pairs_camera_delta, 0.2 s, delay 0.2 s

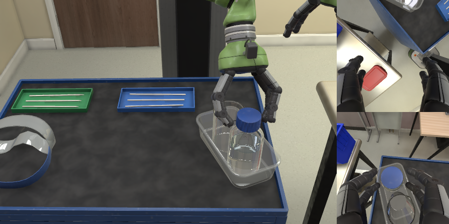R 155 11 771, 9 100 2, -99 9 -5, 65, tips 19 -42 147, 18 39 147, -18 38 147, -18 -39 147. L 342 -160 879, -1 80 60, -67 -45 59, 126, tips 18 74 147, 18 -74 147, -18 -74 147, -18 74 147. Camera 1595, -4 -77 -63

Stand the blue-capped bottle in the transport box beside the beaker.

R: position x=+0 y=-6 z=-2 grip=+10 thumb thumb_x=+0 thumb_y=-3 thumb_z=+0 index index_x=+0 index_y=+6 index_z=+0 middle middle_x=+0 middle_y=+7 middle_z=+0 ring ring_x=+0 ring_y=-6 ring_z=+0 | L: position x=+0 y=+0 z=+0
